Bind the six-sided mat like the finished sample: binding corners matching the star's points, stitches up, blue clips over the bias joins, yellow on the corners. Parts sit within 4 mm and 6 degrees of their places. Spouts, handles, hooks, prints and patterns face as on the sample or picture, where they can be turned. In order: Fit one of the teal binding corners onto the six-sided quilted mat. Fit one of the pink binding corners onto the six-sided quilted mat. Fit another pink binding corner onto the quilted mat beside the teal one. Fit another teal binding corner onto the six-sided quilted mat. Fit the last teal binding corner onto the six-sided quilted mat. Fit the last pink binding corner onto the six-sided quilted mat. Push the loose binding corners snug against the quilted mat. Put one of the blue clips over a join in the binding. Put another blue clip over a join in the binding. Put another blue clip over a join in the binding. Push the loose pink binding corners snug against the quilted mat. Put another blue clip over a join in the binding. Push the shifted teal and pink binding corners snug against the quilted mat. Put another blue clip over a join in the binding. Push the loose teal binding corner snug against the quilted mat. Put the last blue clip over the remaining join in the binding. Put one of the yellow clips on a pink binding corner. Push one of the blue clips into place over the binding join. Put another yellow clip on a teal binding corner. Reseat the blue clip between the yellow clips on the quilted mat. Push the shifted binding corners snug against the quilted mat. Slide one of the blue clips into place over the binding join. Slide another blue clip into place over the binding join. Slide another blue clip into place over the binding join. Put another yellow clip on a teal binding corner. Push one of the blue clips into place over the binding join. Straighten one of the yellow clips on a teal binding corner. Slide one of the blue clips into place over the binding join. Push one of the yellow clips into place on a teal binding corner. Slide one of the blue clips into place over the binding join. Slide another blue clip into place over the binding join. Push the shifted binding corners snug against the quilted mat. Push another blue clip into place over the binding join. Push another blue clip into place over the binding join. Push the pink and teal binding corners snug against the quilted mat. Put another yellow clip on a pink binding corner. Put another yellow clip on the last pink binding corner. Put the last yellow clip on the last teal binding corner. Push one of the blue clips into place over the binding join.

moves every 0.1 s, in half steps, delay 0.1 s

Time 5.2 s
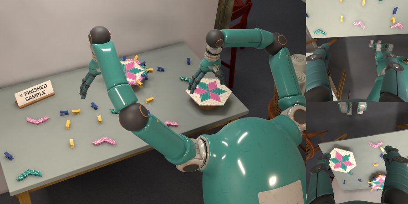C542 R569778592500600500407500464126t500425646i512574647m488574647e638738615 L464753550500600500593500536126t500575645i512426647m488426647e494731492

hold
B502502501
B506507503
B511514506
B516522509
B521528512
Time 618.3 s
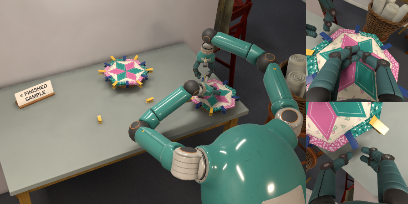C542 R578823671500600500401500513019t500481645i512519647m488516646e638772627 L589822636558555560577487438000t500508644i512499646m488501641e500816558

R528492523500528500500
R540498515500534500500e532488501
R543502508500536500500i500499500e539488501
R541502505500538500500e542496502
R544504501500538500500e543500504
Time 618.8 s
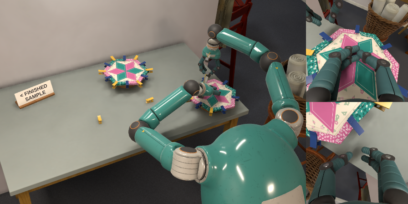C542 R587822674500600500409500542020t500481645i512518646m488518646e645771627 L589822636558555560577487438000t500508644i512499646m488500641e500816558

R544500501500538500500 Lm500492505
R544504497499536498500
R541500496500536500500
R542502493500538500500
R543502491498538501500
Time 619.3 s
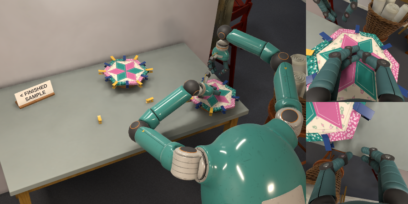C542 R599822673500600501429499570020t500481645i512518646m488518646e657770627 L589822636558555560577487438000t500508644i512499646m488501641e500816558

R541502487498536501500
R540502485499536498500
R539502484499536498500
R538502482498536501500e544488485
R534502479498536501500
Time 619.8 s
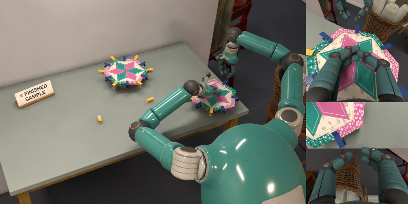C542 R609822669500600500456500590020t500481645i512518646m488518646e670768624 L589822636558555560577487438000t500508644i512499646m488501641e500816558

R530506479500532500500
R520510482500524500500
R506518485497514499500
R494520489
R493514495
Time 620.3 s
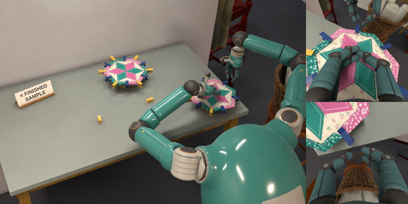C542 R613825664500600499474500597020t500481645i512518646m488518646e675768622 L589822636558555560577487438000t500508644i512499646m488501641e500816558

R497506499
hold
hold
R492502498503498501500
R485502492503496501500
R483500489
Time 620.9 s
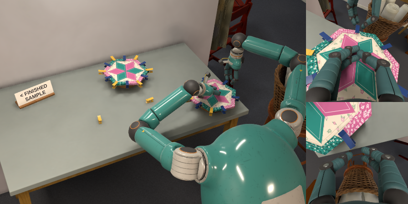C542 R612825663500600500473500596020t500481645i512518646m488518646e675768622 L589822636558555560577487438000t500508644i512499646m488501641e500816558

R483500486
R486502487
R488502491
R493502495
hold
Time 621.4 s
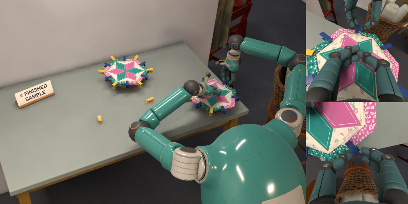C542 R608825659499600501472499596020t500481645i512518646m488518646e674768622 L589822636558555560577487438000t500508644i512499646m488501641e500816558

hold
hold
Rt500505500i500495500m500495500
hold
Rt500505500
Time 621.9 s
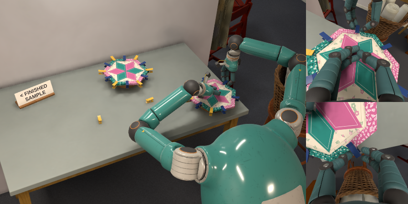C542 R608825659499600501472499596017t500483645i512516647m488516647e674768622 L589822636558555560577487438000t500508644i512499646m488501641e500816558

Rt500505500i500495500m500495500
Rt500505500i500495500m500495500
Rt500505500i500495500m500495500
Rt500505500i500495500m500495500
Rt500500499i500495500m500495500
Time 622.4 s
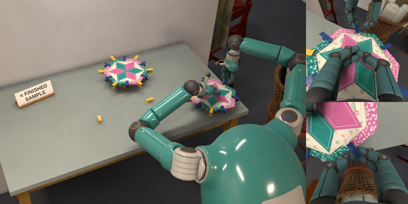C542 R608825659499600501472499596004t500489646i512510647m488510647e674768622 L589822636558555560577487438000t500508644i512499646m488501641e500816558

Rt500501499i500498499m500499500
Rt500505498i500496498m500498499
Rt500507497m500498498
Rt500507498i500496498
Ri500495498
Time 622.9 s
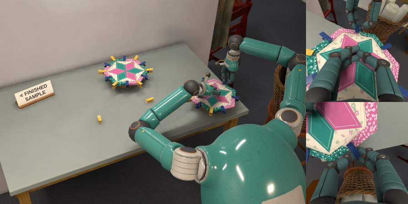C542 R608825659499600501472499596000t500491645i512510647m488505645e674768622 L589822636558555560577487438000t500508644i512499646m488501641e500816558

hold
Rt500503499i500496499m500501501
Rt500502499
R501502502500500500500
hold
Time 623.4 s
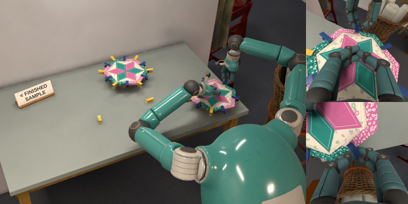C542 R608825659499600501472499596000t500491645i512510647m488505646e674768622 L589822636558555560577487438000t500508644i512499646m488501641e500816558

hold
R499502503
Rt500504498i500495498m500499499
R503502505500496500500t500505498
R506502506t500506498i500494498m500498499
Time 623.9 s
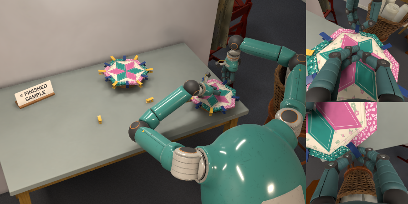C542 R608825659499600501471499596000t500491645i512510647m488505645e674768622 L589822636558555560577487438000t500508644i512499646m488501641e500816558

R507502508500496500500
R506502506499496498500
hold
hold
R499502503500500500500t500506497i500493497m500499500
hold
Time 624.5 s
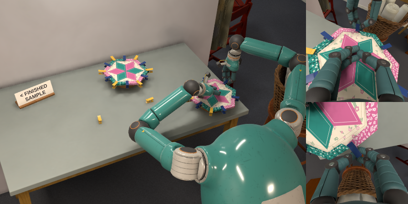C542 R609825660499600501469499595000t500492645i512510647m488504645e674769622 L589822636558555560577487438000t500508644i512499646m488501641e500816558

Rt500504498i500494498m500501500
R500502500t500498499i500500499m500506501
Rt500491500i500506499m500512501
R498502501t500489500i500508499m500513501
R499502503t500490501i500509500m500510501
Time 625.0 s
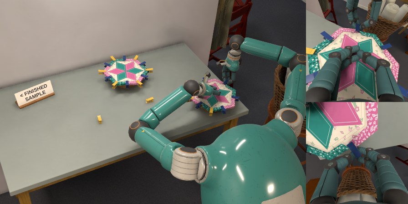C542 R609825660499600501469499595007t500487645i512512646m488510646e674769622 L589822636558555560577487438000t500508644i512499646m488501641e500816558

Rt500495501i500505501
R505502509
R511502517
R517494523
R518480524
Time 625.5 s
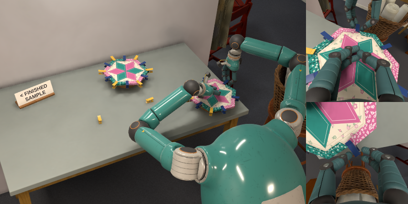C542 R610825662499600501469499595021t500480646i512519647m488518646e675769622 L589822636558555560577487438000t500508644i512499646m488501641e500816558

R513468511500504500500
R508464489500510500500
R503472480500510500500
R501486490
hold
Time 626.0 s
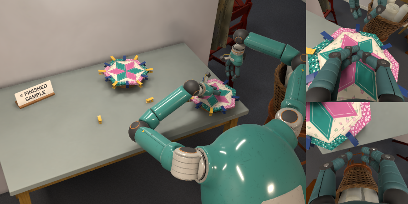C542 R613818661499600501474498597021t500480646i512518647m488518646e677766621 L589822636558555560577487438000t500508644i512499646m488501641e500816558

hold
R500502500
hold
hold
R499502503 Lm500492505
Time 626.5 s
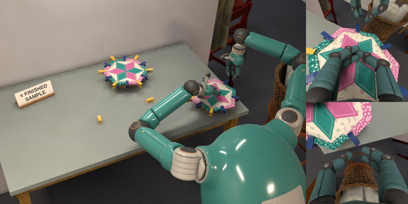C542 R613817661499600501474499597021t500480646i512518647m488518646e677766621 L589822636558555560577487438000t500508644i512499646m488501641e500816558

R499500489500506500500t500493499i500508499m500508500
R498496462500518500500t500484499i500516499m500517500e517484489
R499494444500526500500t500477500i500523500m500524500e522482486
R500496436500528500500t500473500i500527500m500528500
R499500435500528500500t500477500i500523500m500523500
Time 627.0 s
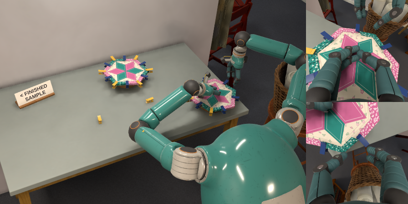C542 R613817651500600502490498599063t500459646i512539647m488539647e681764618 L589822636558555560577487438000t500508644i512499646m488501641e500816558

R499502435500530500500
R499506439498528501500
R499508439498528501500
R499508448498524501500
R501506463499518498500
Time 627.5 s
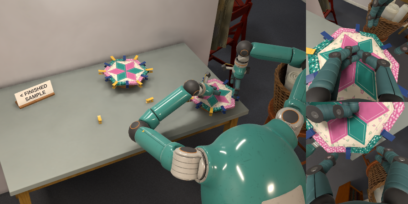C542 R612817635499600502514498599092t500445645i512553647m488553647e685763616 L589822636558555560577487438000t500508644i512499646m488501641e500816558

R500504479499510498500
R501502493498504501500
hold
hold
hold
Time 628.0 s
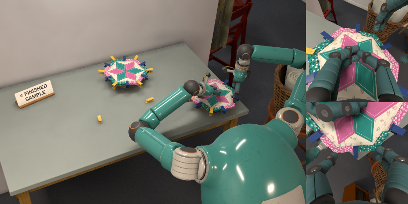C542 R613818631499600501520499598092t500445645i512554647m488554647e686763615 L589822636558555560577487438000t500508644i512499646m488501641e500816558

hold
Rt500497500i500503500m500503500
Rt500485498i500516498m500516498
Rt500469491i500528493m500532492
Rt500462485i500541485m500542484
Rt500466482i500536483
Rm500521487
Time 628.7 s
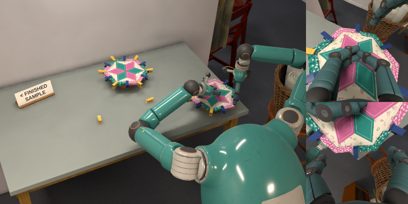C542 R613818631499600501520499598126t500407633i512592636m488593635e686763615 L589822636558555560577487438000t500508644i512499646m488501641e500816558

hold
Rt500495495
hold
R498502501t500508507i500490506m500490506
R498504501t500512510i500487508m500487508
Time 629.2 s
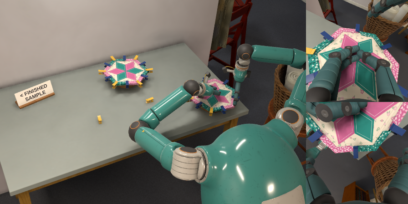C542 R612818631499600501520499598126t500399627i512601630m488599631e686763615 L589822636558555560577487438000t500508644i512499646m488501641e500816558

R499506503t500512510i500487509m500487509
R499508503t500509507i500488508m500489507
R499508503t500507505i500494505m500494504
R501508502t500503502i500497501m500498501
R501506502t500508505i500494503m500494503
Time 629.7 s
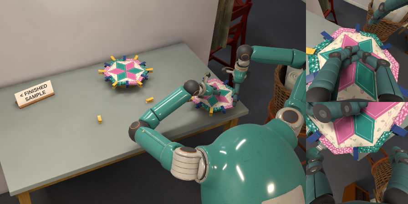C542 R612820631499600501520499598126t500413638i512585640m488585640e686764615 L589822636558555560577487438000t500508644i512499646m488501641e500816558

Rt500503502i500496502m500498501
Rt500507504i500493504m500495503
Rt500499500i500501500m500501500
Rt500499499
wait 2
R492504507t500494496i500506496m500506496
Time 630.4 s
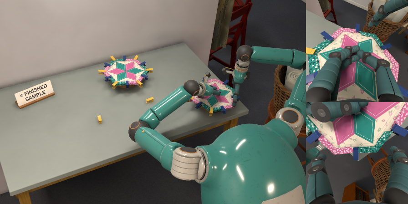C542 R612820631499600501520499598126t500416640i512583642m488582642e686764615 L589822636558555560577487438000t500508644i512499646m488501641e500816558

R488508511
R491510509
R496510505
R499508503i500501499
R501508502
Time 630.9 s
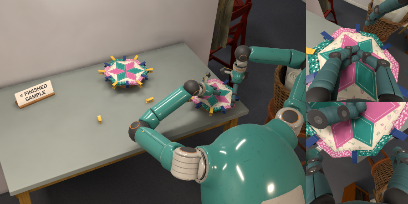C542 R610822632499600501520499598126t500411637i512588638m488588638e685764616 L589822636558555560577487438000t500508644i512499646m488501641e500816558

hold
hold
hold
R499514494
R499526489
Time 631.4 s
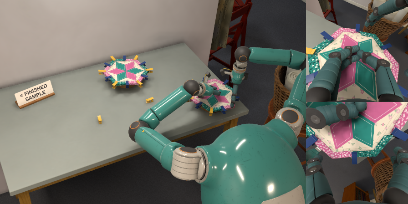C542 R611822632499600502520499598126t500410636i512589637m488588638e685765616 L589822636558555560577487438000t500508644i512499646m488501641e500816558

R498526492
R499518498
R499510498
R498506496
R495502496
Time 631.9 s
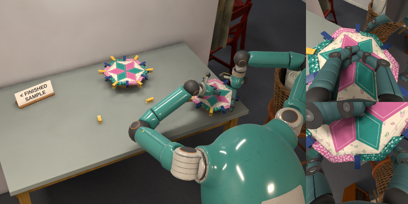C542 R610827630499600501520499598126t500410636i512589637m488588638e685766617 L589822636558555560577487438000t500508644i512499646m488501641e500816558

R494502497
R493500499
R492500502
hold
hold
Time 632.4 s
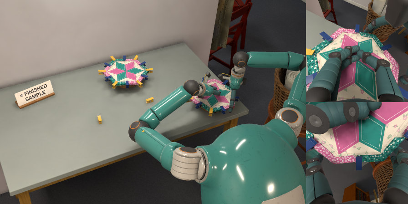C542 R609827629499600501520499598126t500410636i512589637m488588638e683766618 L589822636558555560577487438000t500508644i512499646m488501641e500816558

hold
hold
R502500504
R506496506
R506484506e500488496
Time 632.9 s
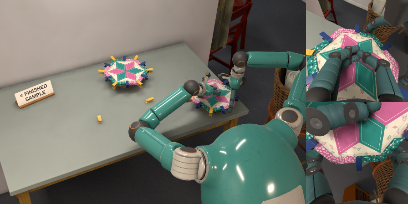C542 R609827630499600501520499598126t500410636i512589637m488588638e684766617 L589822636558555560577487438000t500508644i512499646m488501641e500816558

R502470504
R501464502
R503468501
R502480504
hold
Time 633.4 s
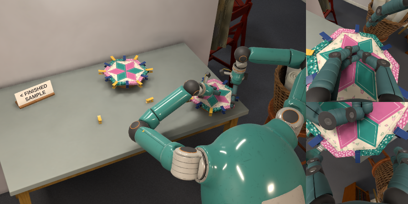C542 R610820630499600501520499598126t500410636i512589637m488588638e684763616 L589822636558555560577487438000t500508644i512499646m488501641e500816558

R501500502499500498500 Lt500498500
hold
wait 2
Rt500502501i500498501m500498501 Lt500499499
Rt500507505i500493505m500493505
Rt500511507i500488507m500489507
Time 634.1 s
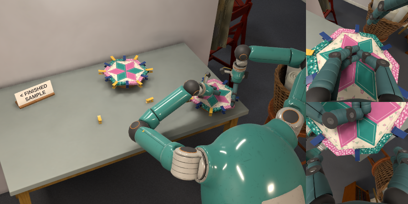C542 R610819630500600501520499598126t500411637i512588638m488588638e684763616 L589822636558555560577487438000t500508644i512498646m488501641e500816558

Rt500512508i500487508m500487508
Rt500509505
hold
hold
Ri500499501
Rt500504500i500494500m500496500
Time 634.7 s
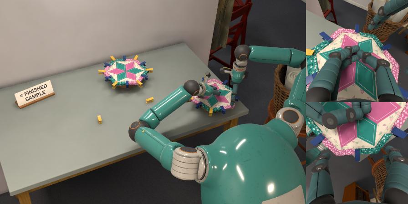C542 R610819630500600501520499598126t500425645i512574646m488574647e684763616 L589822636558555560577487438000t500508644i512498646m488501641e500816558

R499502507500498500500t500512500i500487500m500488500
R500500513500496500500t500512500i500488500
R501500515500494500500t500511500i500488500m500489500
R502500517500494500500t500508500i500488500m500489500
R502500520500492500500t500506500i500488500m500489500
R502500524500490500500t500505500i500488500m500489500
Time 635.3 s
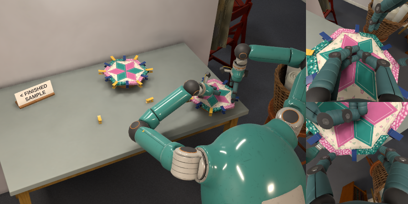C542 R610819633500600501516499599102t500439646i512558647m488559647e684763617 L589822636558555560577487438000t500508644i512498646m488501641e500816558

R501500527500490500500t500506500i500488500m500489500
R502500529500490500500t500507500i500488500m500489500
R502500529500490500500t500508500i500488500m500489500
R504500528500490500500t500509500i500488500m500489500
R503500526500490500500t500509500i500488500m500488500
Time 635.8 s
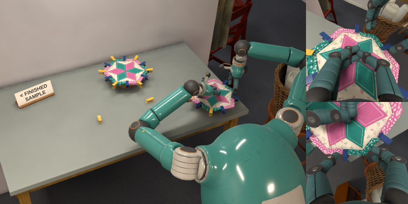C542 R611818639500600501507499600075t500449646i512540647m488543647e683764617 L589822636558555560577487438000t500508644i512498646m488501641e500816558

R503498526500490500500t500509500i500488500m500488500
R501498527500490500500t500509500i500488500m500488500
R502500529500490500500t500511500i500488500m500487500
R501500527500490500500t500512500i500495500m500489500
R503500526500490500500t500512500i500495500m500494500
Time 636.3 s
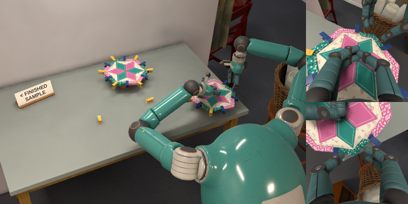C542 R611818646500600501498499600045t500462646i512523647m488526647e681765618 L589822636558555560577487438000t500508644i512498646m488501641e500816558

R503500526500490500500t500513500m500496500
R502500529500490500500t500503499i500497499m500497499
R502500529500490500500t500511496i500490497m500490497
R503500526500490500500t500503500i500499500m500499500
R503500526500490500500t500510497i500494498m500494498e492496502
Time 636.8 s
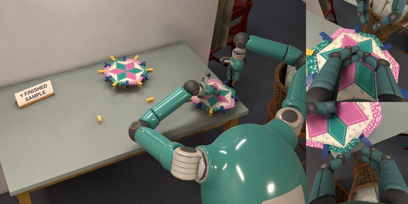C542 R612817653499600501487499599020t500478644i512515645m488515646e679766620 L589822636558555560577487438000t500508644i512498646m488501641e500816558

R501500527500490500500t500499501i500504501m500504501
R501498527500490500500t500500501
R504500528500490500500
R504502528502490499500
R501504527502490499500
